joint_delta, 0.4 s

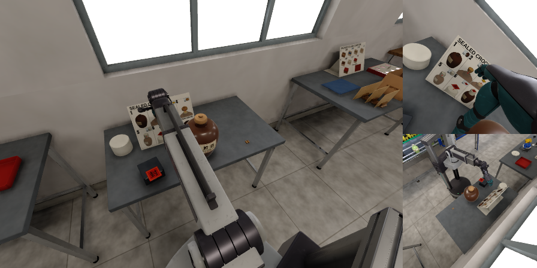R joints 16 98 104 -2 -63 3, 708 -183 285, -3 0 -100, 94 -33 -3, 93, tips 15 -28 111, 21 122 106, 4 124 110, -12 124 107, -30 118 84. Torso joints 622. Base. Head -42 45. Camera 15 116 885, 53 -47 -70, -67 -74 0

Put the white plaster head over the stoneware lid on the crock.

R426470539499526506500t500499499i500500500m500500500r500500500 B500500500
